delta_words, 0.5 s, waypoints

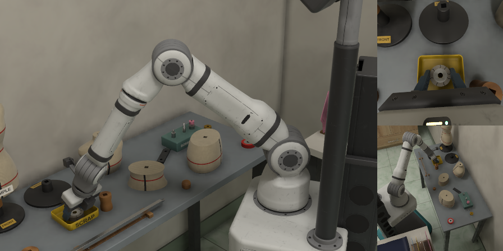R -362 963 1348, -37 87 33, 66 -1 75, 49. Base. Camera 984, -1 45 89, 100 2 0

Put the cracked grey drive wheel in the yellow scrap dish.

R down 1 open 15 B500500500
